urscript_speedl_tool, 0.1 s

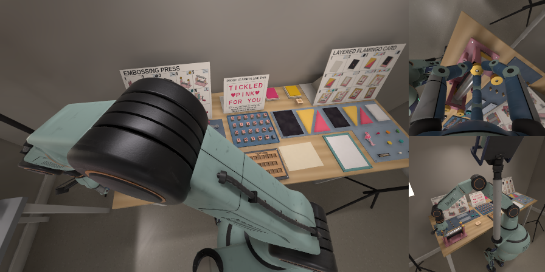R -351 560 114, 0 100 -1, -17 1 99, 20, tips 0 -18 146, 16 9 147, -15 9 146. Base. Camera 694, 0 88 48, 100 0 0

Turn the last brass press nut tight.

speedl(in_tool([0.000, 0.000, 0.000, 0.00, 0.00, 0.49]), a=5)
rq_move(232)
set_thumb([0.000, 0.031, -0.023])
set_index([-0.037, -0.014, -0.039])
set_middle([0.041, -0.023, -0.039])
set_base([0.000, 0.000, 0.00])
